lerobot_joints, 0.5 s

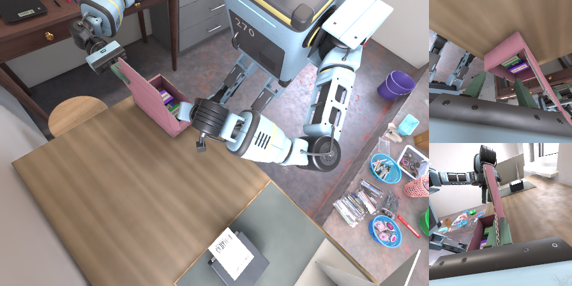R joints 86 46 -62 80 -33 67 -83, 551 -153 911, -8 98 -18, 99 7 -9, 3. L joints 93 33 -60 99 101 -85 99, 470 64 892, -27 -56 -79, 67 -69 26, 62. Torso joints 368. Base. Camera 741 332 1448, -40 -23 -89, -71 69 15
{"right_j1.pos": 85.6, "right_j2.pos": 46.5, "right_j3.pos": -61.7, "right_j4.pos": 79.6, "right_j5.pos": -33.0, "right_j6.pos": 67.0, "right_j7.pos": -82.6, "right_grip.pos": 2, "left_j1.pos": 92.8, "left_j2.pos": 33.3, "left_j3.pos": -60.2, "left_j4.pos": 98.7, "left_j5.pos": 101.4, "left_j6.pos": -85.3, "left_j7.pos": 99.3, "left_grip.pos": 56, "t1.pos": 368.5, "forward.pos": 0.0, "left.pos": 0.0, "turn_left.pos": 0.0}

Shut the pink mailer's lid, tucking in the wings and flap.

{"right_j1.pos": 85.6, "right_j2.pos": 46.4, "right_j3.pos": -61.7, "right_j4.pos": 79.5, "right_j5.pos": -33.0, "right_j6.pos": 67.1, "right_j7.pos": -82.6, "right_grip.pos": 0, "left_j1.pos": 75.1, "left_j2.pos": 43.8, "left_j3.pos": -46.0, "left_j4.pos": 97.3, "left_j5.pos": 120.2, "left_j6.pos": -67.5, "left_j7.pos": 108.2, "left_grip.pos": 25, "t1.pos": 368.6, "forward.pos": 0.0, "left.pos": 0.1, "turn_left.pos": 0.0}
